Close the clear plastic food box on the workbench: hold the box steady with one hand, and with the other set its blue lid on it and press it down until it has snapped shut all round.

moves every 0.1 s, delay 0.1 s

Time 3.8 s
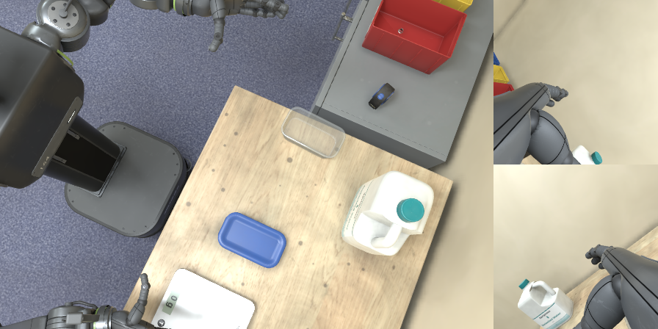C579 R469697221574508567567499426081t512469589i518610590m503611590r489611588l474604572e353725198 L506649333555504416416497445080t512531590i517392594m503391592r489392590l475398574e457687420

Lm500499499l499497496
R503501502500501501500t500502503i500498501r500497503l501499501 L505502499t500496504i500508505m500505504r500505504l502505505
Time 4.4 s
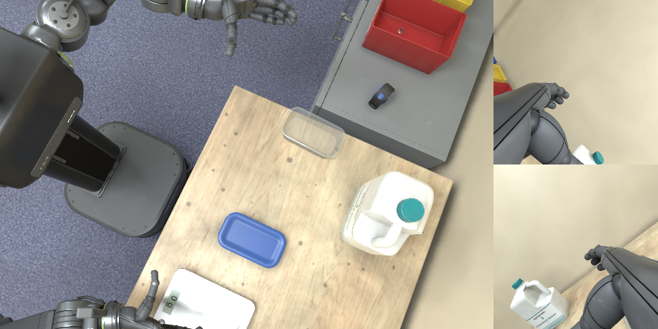C579 R474699223576513563564502423081t512471591i518608592m503609592r489609590l475602574e359728199 L512653332553505415415497447080t513523596i517397596m503396597r489396593l477404579e457688420

R540521527495519521500t501500500i500501500 L556556496506503503500t501500500m500503502r500503502
R530519529495519520500t500502501i500499501m500499501 L548557498506501503500t500498502
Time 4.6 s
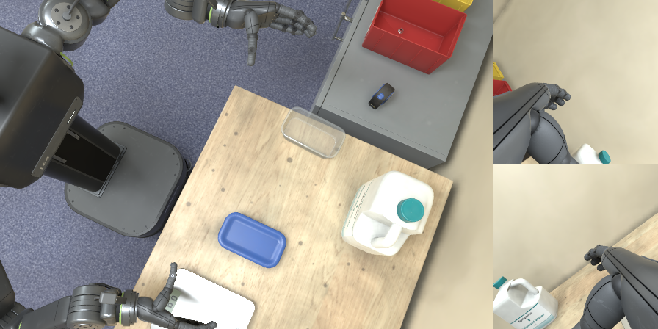C579 R482703226580522556556506418081t513472592i518607592m503609592r489608591l475602574e370733202 L522660331551508414414498449080t513524595i517400598m503399599r489399595l477404579e457690419

R518515525496516517500t500499499i500500501m500499501e553499515 L535550498505499503500t500499500i500501500m500501500
R510511520496512513500t500501501e538488504 L524541499504498503500t500495502i500503501m500502500
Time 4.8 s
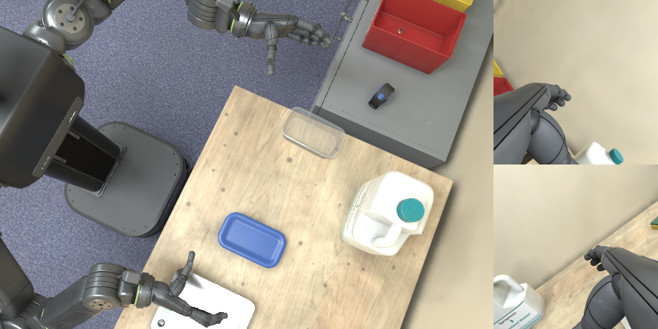C579 R487707230582533547546510412081t513473592i518607592m503609592r489608591l475602574e381735206 L530670331550512414414498449080t513523597i517401598m503400599r489399596l477404579e458693419

R508507522497508511500t500499499m500499501e530463484 L517535498504498502500t500499501i500499500m500499500
R506508520497508510500t500499500e524424463 L515533497504498502500m500499500
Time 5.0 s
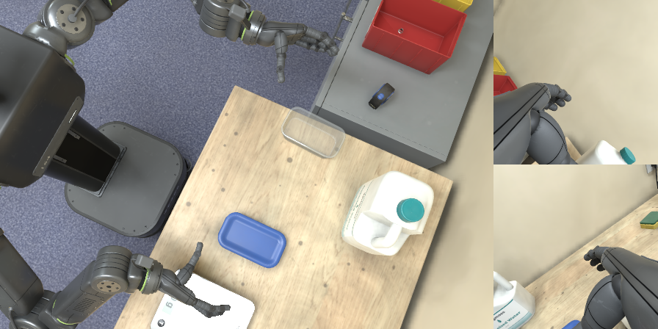C579 R489709233582540541539512409081t513473593i518607593m503608593r489608591l475602574e388734207 L534677330551515415414497449080t513521597i517402598m503401599r489399596l477403579e459695418

R506510516497509511500e524389456 L514535497504497502500
R504514510498510512500e524373466 L513537498503496503500
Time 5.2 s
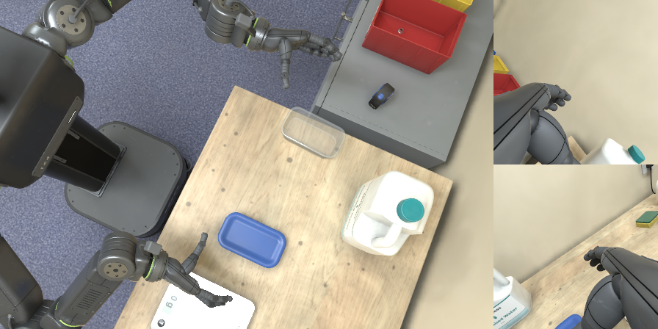C579 R491710238582545537536512407081t513472592i518607593m503608593r489608591l475602574e393726203 L537682330551517416415498448080t513521598i517400598m503400599r489399596l477403579e459697417

R504516504498511513500e527377487 L511539498503496503500e504512494
R505515503498512514500e532389508 L509541498504495504500
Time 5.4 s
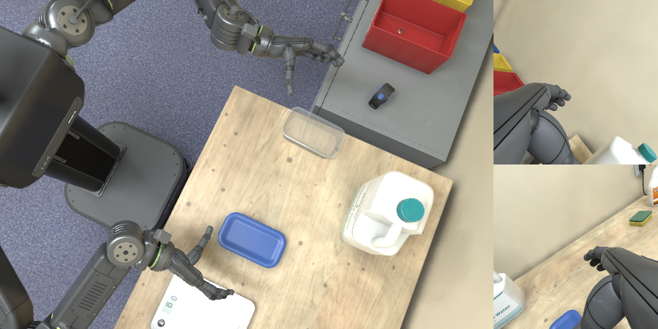C579 R492712240581550532530513405081t513472592i518607593m503607593r489608591l475602574e397706196 L539688330553519417416497446080t513521598i517400598m503400599r489399596l476403579e460699416

R509518506496515517500e544399532 L505552497505493504500
R515522511494518520500e554413552 L501565495506490506500
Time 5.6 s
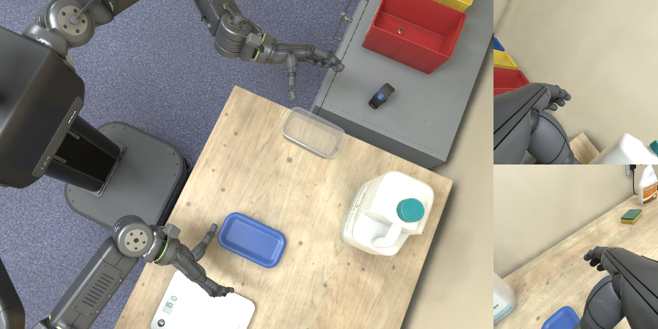C579 R493715241579556527523514404081t513472592i518607593m503607593r489608591l475602574e402688196 L541695329554522419417497444080t513521598i517400598m503400599r489399596l476403579e461701415

R519525514493520522500e559431568 L494576495507487507500
R522528516493521523500e557453575 L486579496508484507500
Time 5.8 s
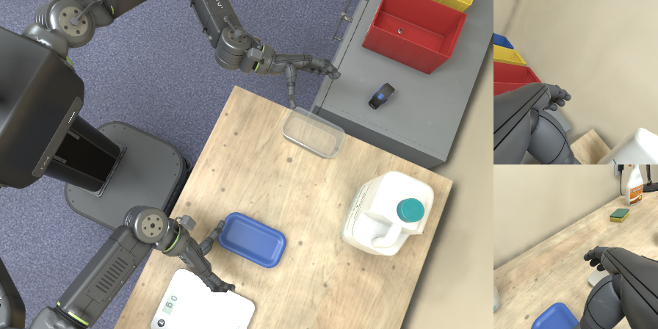C579 R496720243574565517512513402081t513472592i518607593m503607593r489608591l475602574e410673202 L542706329558526423421497439080t513521598i517400598m503400599r489399596l476403579e461705413

R521531517493521523500e553473579 L476577497509481508500
R520533517494520523500e548490578 L468570495509480507500e491561470
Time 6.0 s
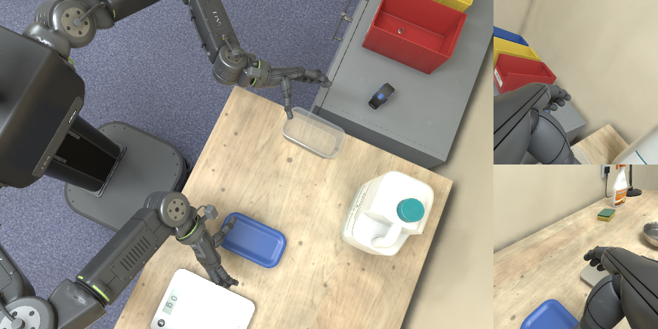C579 R499725245567574506498510401081t513472592i518607593m503607593r489608591l475602574e420664214 L540720329563532430427496432080t513521598i517400598m503400599r489399596l476403579e462710411

R515530515495517519500e538502567 L467555495508482506500e467592456
R511525511497513514500e528508552 L470542500506484506500e442611442
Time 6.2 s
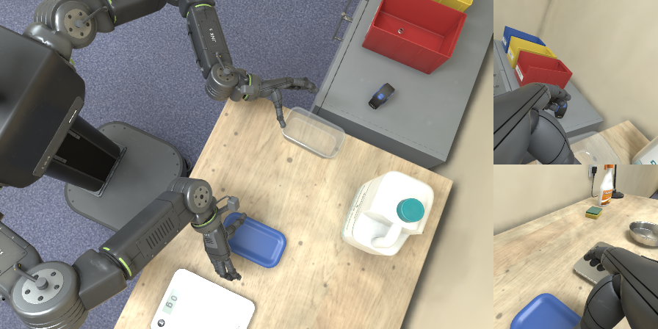C579 R503731247557582496486506401081t513472592i518607593m503607593r489608591l475602574e428661226 L535731328569538439434497425080t513521598i517400598m503400599r489399596l476403579e462717407

R507522508498510511500e520512541 L474533508505485506500e430603435
R505521506498508509500e517514536 L475530513505485505500e431579436
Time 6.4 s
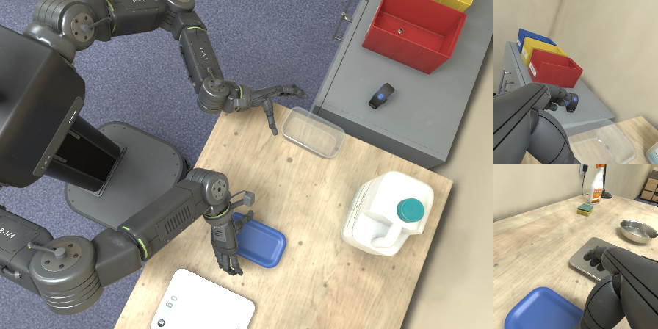C579 R504735249550586491478502402081t513472592i518607593m503607593r489608591l475602574e433661236 L531737327572542445440498420080t513522598i517400598m503400599r489399596l476403579e455734399

R505522506498507509500e515517534 L476528512505486504500e440555443
R504524505498506507500e513520528 L480527509504488503500e451537453
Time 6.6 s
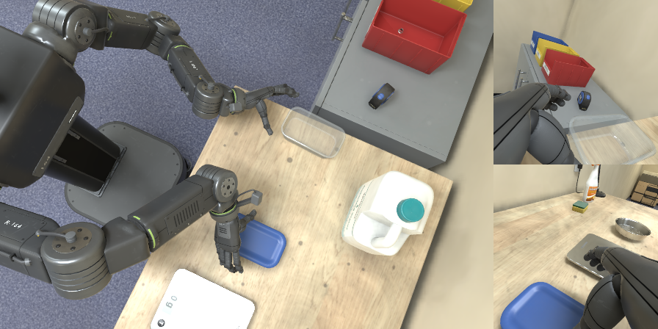C579 R505739249545588488474500404081t513472592i518607593m503607593r489608591l475602574e436663242 L527742330575546452447498415080t513522598i517400598m503400599r489399596l476403579e443749389

R503524504 L484524506504490503500e463524464
R501518502499502502500 L490516503e477513476
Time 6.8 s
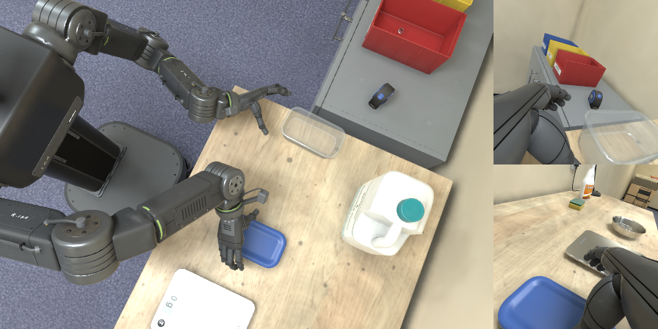C579 R506743250541590486470498405081t513472592i518607593m503607593r489608591l475602574e438666247 L524747331577548458452499412080t513522598i517400598m503400599r489399596l476403579e434756381

L494508501e489506487
Le496502494
